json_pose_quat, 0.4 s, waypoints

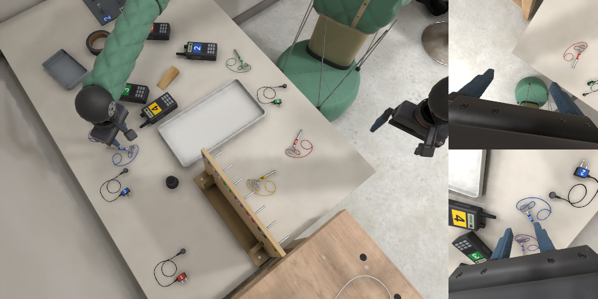R 1050 -382 85, 1 -7 -100, 98 18 0, 42. L 696 297 202, 0 0 -100, 0 -100 0, 110. Camera 1172 72 916, -28 -18 -94, -53 85 0
{"right": {"position": [1.050, -0.382, 0.085], "rotation": [0.026, 0.638, 0.769, -0.024], "gripper": 0.042}, "left": {"position": [0.696, 0.297, 0.202], "rotation": [0.000, 1.000, 0.000, -0.001], "gripper": 0.110}}

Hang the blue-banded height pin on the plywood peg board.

{"right": {"position": [1.067, -0.393, 0.057], "rotation": [0.034, 0.527, 0.849, -0.024]}}
